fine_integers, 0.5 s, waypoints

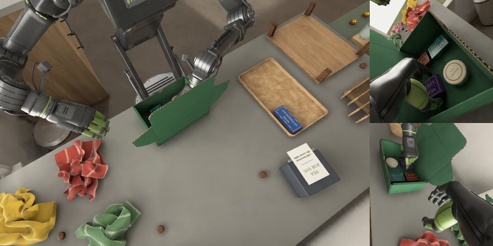R 339 -354 173, 5 7 -100, 68 73 8, 41, tips 15 19 124, 21 75 125, 4 75 125, -13 76 122, -27 78 109. L 392 -60 23, 17 2 -99, -5 100 1, 39, tips 15 -10 124, 15 -84 125, 6 -44 70, -10 -41 61, -22 -40 55. Base. Camera 713 -220 741, -36 16 -92, 53 84 -6
33921,-35375,17347,11436,29018,1237,4146,1491,1869,12415,2114,7501,12518,371,7528,12544,-1287,7603,12156,-2750,7769,10933,39152,-5957,2328,-805,29676,163,3895,1508,-971,12410,1498,-8362,12546,631,-4370,7042,-987,-4056,6121,-2207,-3984,5481,0,0,0

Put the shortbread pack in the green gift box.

33930,-35359,17351,11430,29004,1249,4130,1456,1846,12414,2111,7506,12516,375,7562,12541,-1284,7610,12154,-2755,7806,10930,39157,-5612,9163,-683,29691,161,3856,1528,-973,12411,1500,-8427,12547,631,-4374,7372,-984,-4051,6438,-2072,-3865,5939,4,7,1
